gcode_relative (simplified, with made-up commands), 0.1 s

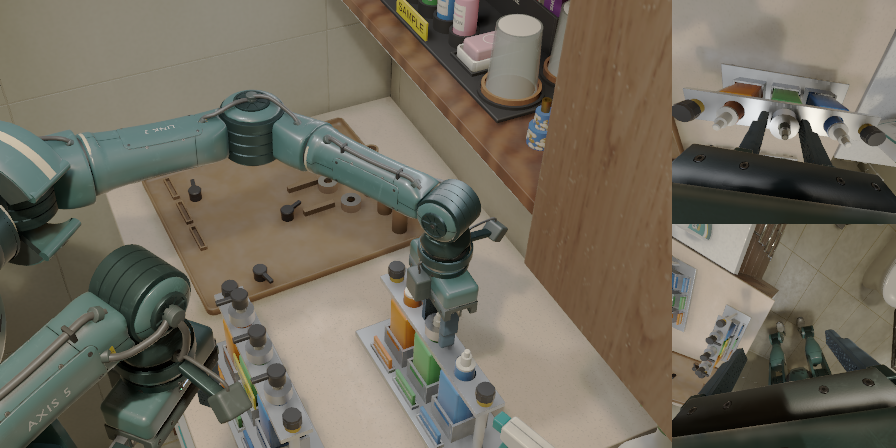R 416 -9 353, 0 0 -100, 0 -100 0, 110. L 548 405 141, 0 0 -100, 69 -72 0, 43. Base. Camera 750 -380 1063, -30 67 -67, 92 39 -2

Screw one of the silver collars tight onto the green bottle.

T2 G91 G1 X0.0 Y0.0 Z0.0 A0.0 B0.0 C0.0 S28.5
